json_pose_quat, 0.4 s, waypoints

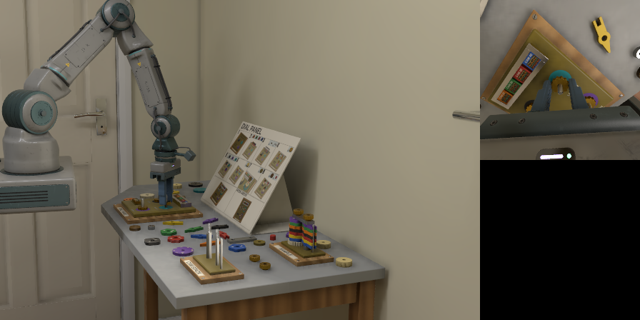R 440 73 51, 0 0 -100, -62 -79 0, 28. Base. Camera 123 -1797 513, 28 94 -18, 96 -28 1
{"arm": {"position": [0.440, 0.073, 0.051], "rotation": [0.001, 0.945, -0.327, -0.002], "gripper": 0.028}, "base": [0.000, 0.000, 0.000]}

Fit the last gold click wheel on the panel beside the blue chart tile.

{"arm": {"position": [0.440, 0.073, 0.039], "rotation": [0.001, 0.945, -0.327, -0.001], "gripper": 0.000}}
